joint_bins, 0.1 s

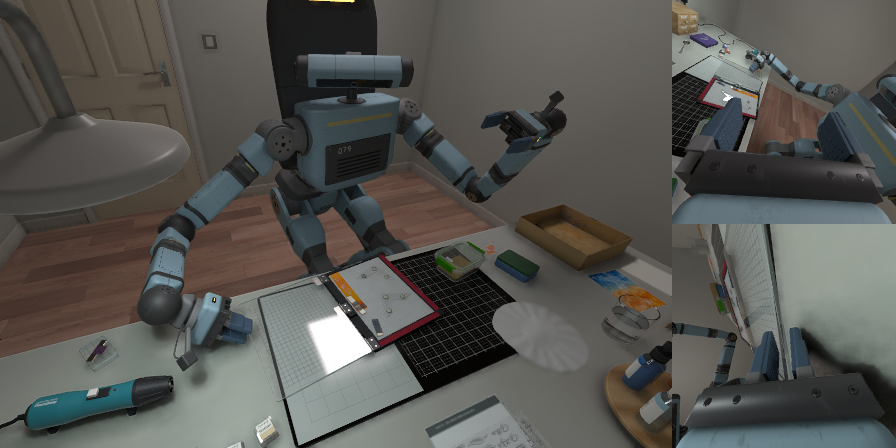R joints 1 58 16 89 111 -82 -172, 524 -595 26, 39 75 -54, -4 -57 -82, 17. L joints 54 17 -14 102 -67 82 -11, 555 125 349, -19 -98 -7, -93 16 34, 94. Torso joints 97. Camera 986 -672 595, -69 46 -56, 55 84 2

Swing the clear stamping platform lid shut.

128 128 128 128 128 128 128 47 128 128 128 128 128 128 128 255 128
